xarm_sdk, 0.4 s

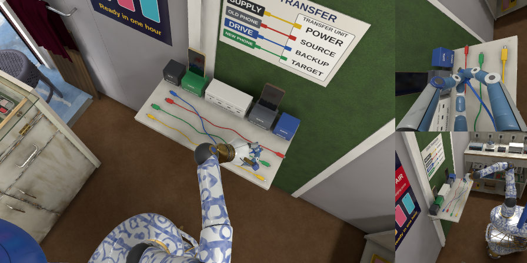R 561 -167 97, 61 -50 -61, -48 38 -79, 4, tips 0 0 145, 14 5 145, -14 6 145. Base. Camera 127 -157 1089, 37 19 -91, 48 -88 1
arm.set_servo_cartesian([561.0, -166.6, 97.0, -127.9, -0.4, -128.9])
arm.set_gripper_position(25)
arm.move_thumb(0.0, -0.3, 144.5)
arm.move_index(14.3, 5.4, 145.4)
arm.move_middle(-13.5, 6.0, 145.4)
base.move(0.0, 0.0, 0.0)

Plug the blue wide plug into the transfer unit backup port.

arm.set_servo_cartesian([615.6, -101.1, 71.7, -127.1, -0.3, -110.3])
arm.set_gripper_position(0)
arm.move_thumb(0.0, 7.9, 139.7)
arm.move_index(0.5, 0.2, 138.3)
arm.move_middle(0.2, -0.4, 137.7)
